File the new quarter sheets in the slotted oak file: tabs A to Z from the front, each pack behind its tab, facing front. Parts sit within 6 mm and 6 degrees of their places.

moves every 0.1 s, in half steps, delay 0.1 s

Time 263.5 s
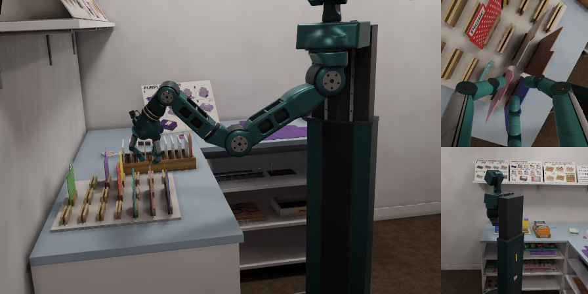C515 R438607623495594534599500516034t500474653i522513652m478513653e509594614

hold
R500520500t500505500i497498500m504498500 B500500500
R502540501i496498500m505497500
R502544501t500505500
R498536499t500505500i496498500m505497500
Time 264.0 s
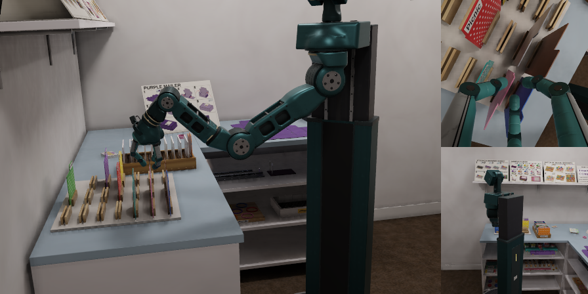C515 R438613624495594534599500516027t500479653i519511652m481511653e511596615

R496526498t500505500i496498500m505497500
R496516498t500505500i496498500m505497500
R500508500t500505500i496498500m505497500
R500504500t500505500i496498500m505497500
Rt500505500i496498500m505497500
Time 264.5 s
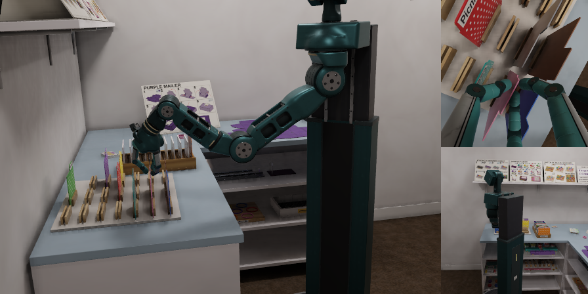C515 R437618623495594534599500516013t500486653i514508652m488507653e512599615

Rt500505500i496498500m505497499
Ri496498500
Rt500500499i496498500m501499499
Ri495497500
Ri495497500
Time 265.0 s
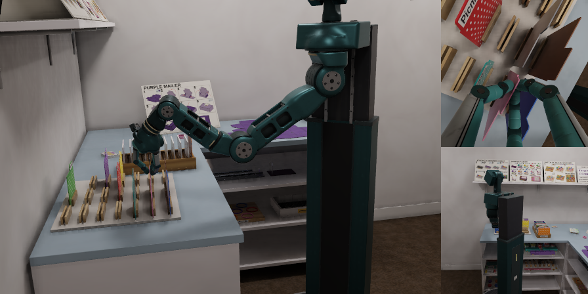C515 R437618623495594534599500516005t500489653i510506653m491505653e512599615

Ri495497499
Rt500511495i488493492m513492492
Rt500522488i477487481m525486482
R500496500t500528481i470482471m532482471
R500480500t500526482i471483473m530483473
